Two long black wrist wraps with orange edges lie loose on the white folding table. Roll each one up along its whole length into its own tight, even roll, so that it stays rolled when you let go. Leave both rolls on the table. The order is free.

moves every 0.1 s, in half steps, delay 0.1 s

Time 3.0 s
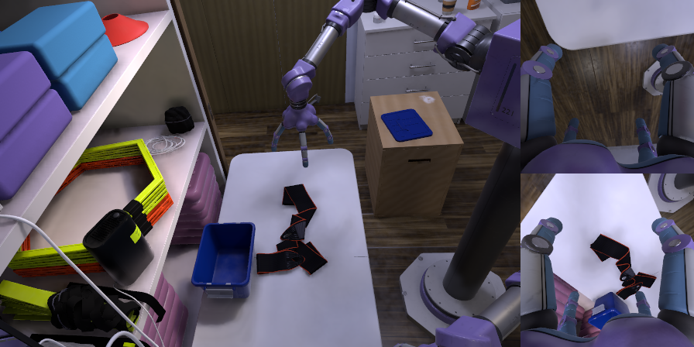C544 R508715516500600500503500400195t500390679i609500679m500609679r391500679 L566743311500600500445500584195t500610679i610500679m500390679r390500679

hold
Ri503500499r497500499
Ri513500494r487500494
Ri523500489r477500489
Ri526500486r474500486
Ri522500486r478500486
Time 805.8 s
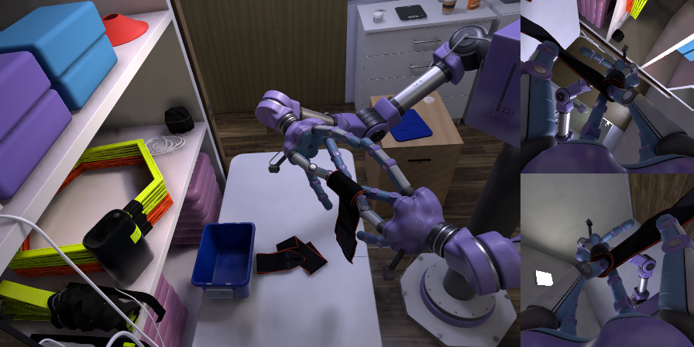C544 R525644399553522418581516557001t500490682i616500677m501510684r388500678 L536644384447522582416483449001t500511682i615500677m500490684r378499674

hold
hold
hold
hold
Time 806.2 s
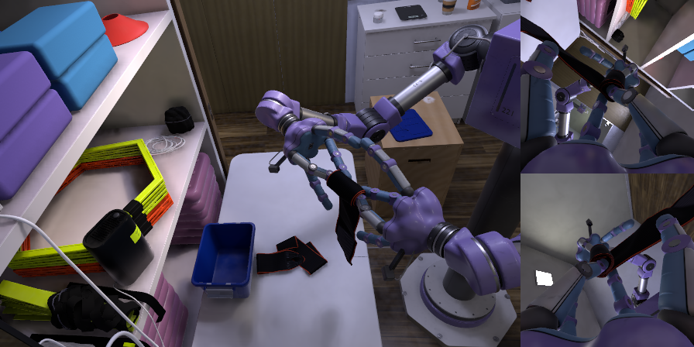C544 R525644399553522418581516557001t500490682i616500677m501510684r388500678 L536644384447522582416483449001t500511682i615500677m500490684r378499674

hold
hold
hold
hold
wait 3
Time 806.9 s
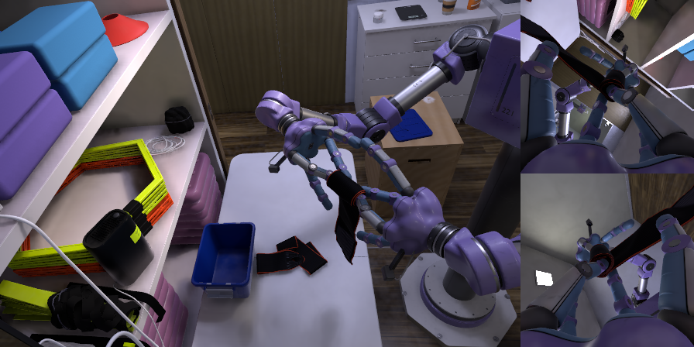C544 R525644399553522418581516557001t500490682i616500677m501510684r388500678 L536644384447522582416483449001t500511682i615500677m500490684r378499674

hold
R502498500513506483500 L498500502511494481500
R502494500525512462500 L498496502525490460500
R502490498538516443500 L498492502537484441500
R500486496547518430500 L496488500545480428500
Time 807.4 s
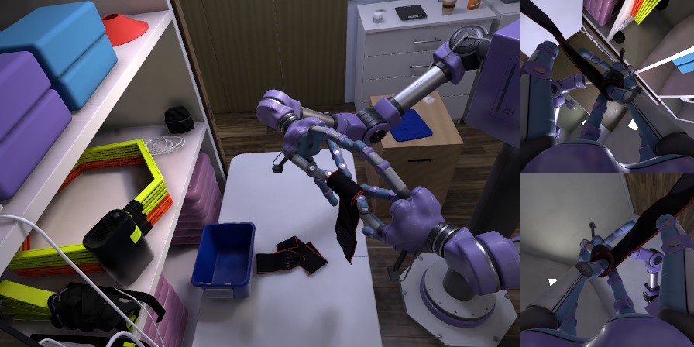C544 R525644399553522418585494553001t500490682i616500677m501510684r387500678 L536644384447521582417505445001t500511682i615500677m501490684r378499674

R498486494548518418500 L494486498554480422500
R493488492547520408500 L490488497566482421500
R489492493549520404500 L490490495570480420500
R489492493551518408500 L489490493564482419500
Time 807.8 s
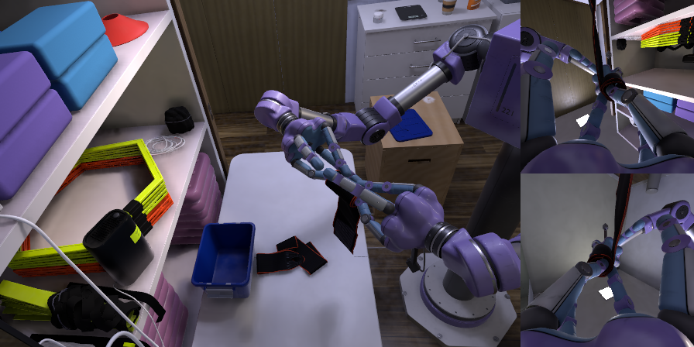C544 R524641398554516417565430528001t500490682i616500677m501510684r385500677 L534641383446517583447570452001t500511682i615500677m501490684r383500676

R489494493551514414500 L487490493558484417500
R487498491554514416500 L485494491556486417500
R485500489554514418500 L485498491556486417500
R485500491554514418500 L487504491556486417500
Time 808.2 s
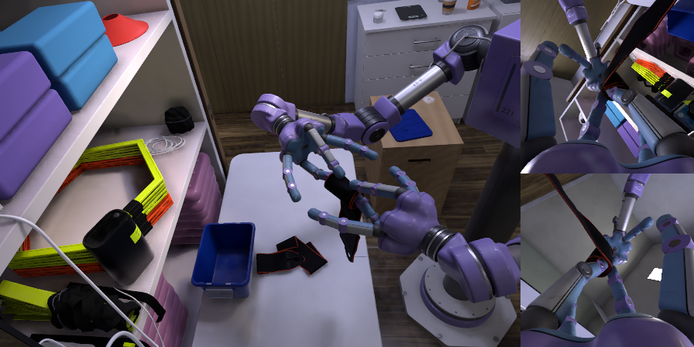C544 R522640396554514417509401489001t500490682i616500677m501510684r385500677 L531640382446514583505599487001t500511682i615500677m502490684r384500676

R487504491556514417500 L487506491554486418500
R489506493556514423500 L487506491548484418500
R491506493557516429500 L489506493542484418500
R492508495559516431500 L492508495540482419500
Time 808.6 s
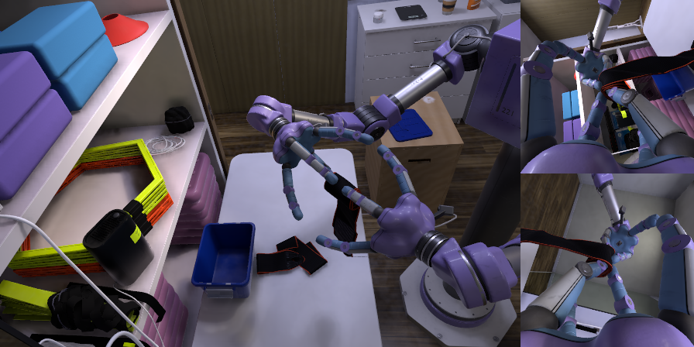C544 R520640395554515417458420458001t500490682i616500677m501510684r385500677 L529641380446516583555581521001t500511682i615500677m503490684r384500676

R492512497559518429500 L492510495544480418500
R494512496556520425500 L494514494548480418500
R498516498556522419500 L498516498552480418500
R500516500556522417500 L500518500552478418500
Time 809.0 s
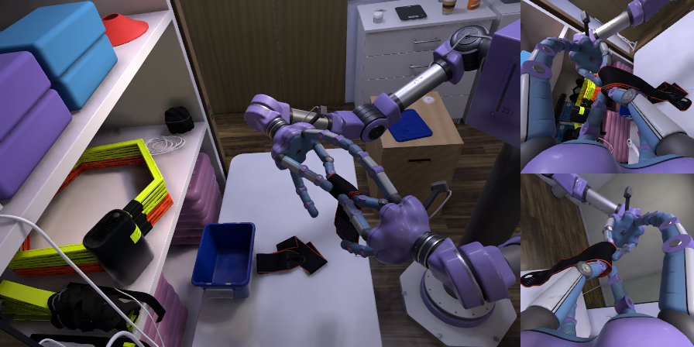C544 R518643394553521418419484443001t500490682i617500677m502510684r385500677 L527643378447522582585517551001t500511682i617500677m504490684r384500676

R502518502554522418500 L502518502554476418500
R504516504552522416500 L506518504556478417500
R506516506549520412500 L508518503562480419500
R509516507547518408500 L510516505566480421500
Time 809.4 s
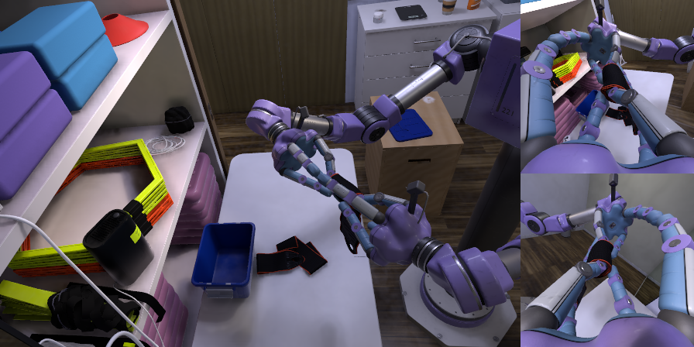C544 R518646394553519417424554464001t500490682i616500677m502510684r385500677 L528647379447520582564446555001t500510682i616500677m504490684r384500676

R511514507547516410500 L513514507564482423500
R513510509548514416500 L513508507558484423500
R511504509546512426500 L513504507550488428500
R511502507539510439500 L511504507541490441500
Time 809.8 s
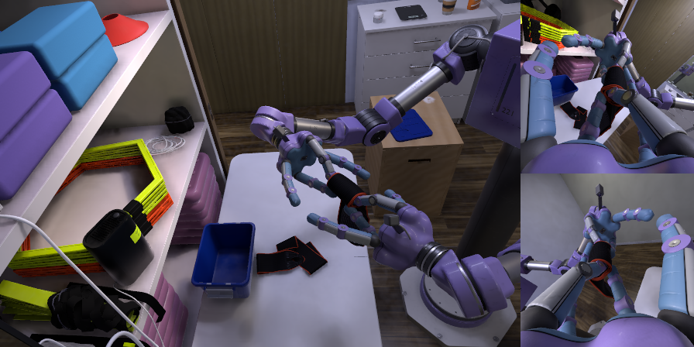C544 R521649396554514417472596498001t500490682i616500677m502510684r385500677 L531649380445514582513404526001t500510682i616500677m504490684r384500676

R506500504529508456500 L506502506529494458500
R504500502514504477500 L504500502514498479500
R500500502504500494500 L502498500504500494500
R500500500 L500500500t500487493m495518491r501500501
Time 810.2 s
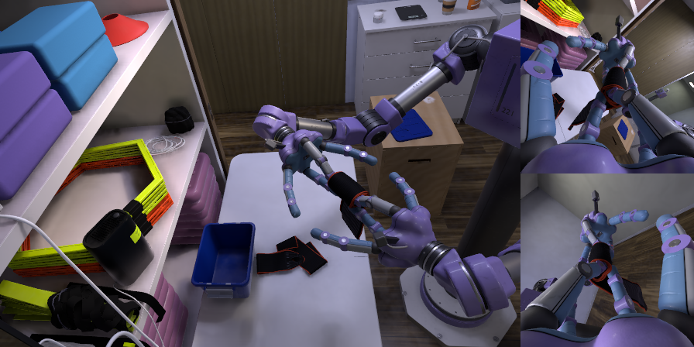C544 R522649397554514417499599516001t500490682i616500677m502510684r385500677 L532650381446514583487401508001t500510682i616500677m505490684r384500676

Lt500489495i502500499m495514494r499500500
R500500500 L500500500500500500500t500490495i507500497m495513494r494500497
Li510500495r490500495
Li510500494r490500495
